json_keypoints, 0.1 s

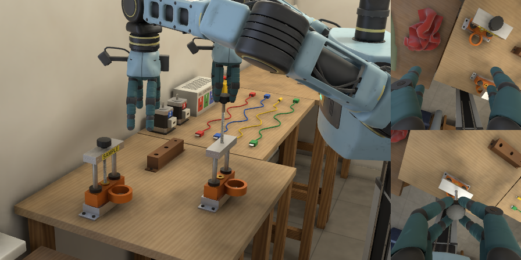R 355 -56 1127, 0 0 -100, 10 -99 0, 7, tips 19 -11 130, 19 12 130, -19 13 130, -19 -13 130. L 524 112 1131, 0 0 -100, 0 -100 0, 112, tips 19 66 131, 19 -66 131, -19 -66 131, -19 66 131. Base. Camera 404 1100 1477, 1 -93 -36, -100 -3 4
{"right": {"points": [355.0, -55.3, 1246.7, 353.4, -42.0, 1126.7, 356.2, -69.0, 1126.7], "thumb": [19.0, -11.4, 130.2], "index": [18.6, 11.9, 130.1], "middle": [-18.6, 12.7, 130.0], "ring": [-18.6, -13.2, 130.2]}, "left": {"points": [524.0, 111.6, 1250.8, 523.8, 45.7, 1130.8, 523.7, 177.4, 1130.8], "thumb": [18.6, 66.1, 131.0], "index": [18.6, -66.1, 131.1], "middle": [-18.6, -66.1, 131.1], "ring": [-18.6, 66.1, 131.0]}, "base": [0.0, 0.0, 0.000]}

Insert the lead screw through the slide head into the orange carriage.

{"right": {"points": [354.9, -55.5, 1244.8, 353.9, -45.7, 1124.8, 355.9, -65.6, 1124.8], "thumb": [18.7, -8.0, 129.0], "index": [18.6, 6.6, 128.0], "middle": [-18.6, 6.4, 127.5], "ring": [-18.6, -7.7, 128.1]}, "left": {"points": [524.2, 111.6, 1250.8, 523.8, 45.6, 1130.8, 523.8, 177.3, 1130.7]}, "base": [-0.1, 0.0, 0.000]}
